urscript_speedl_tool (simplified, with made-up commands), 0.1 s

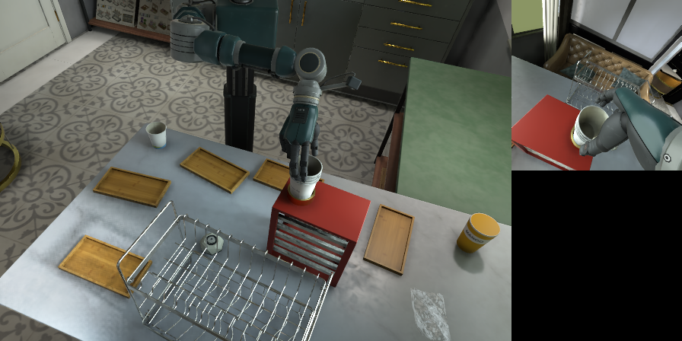R 151 585 584, 20 96 -18, -43 -8 -90, 87, tips 15 -5 124, 23 98 125, 7 97 125, -10 41 64, -22 39 58. Base. Camera 947, 3 73 69, 100 -5 0

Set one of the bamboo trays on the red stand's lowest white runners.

speedl(in_tool([0.018, 0.006, -0.067, 0.00, 0.00, 0.00]), a=5)
rq_move(25)
set_thumb([0.000, 0.000, 0.000])
set_index([0.000, 0.000, 0.000])
set_middle([0.000, 0.000, 0.000])
set_ring([0.000, 0.000, 0.000])
set_little([0.000, 0.000, 0.000])
set_base([0.000, 0.000, 0.00])
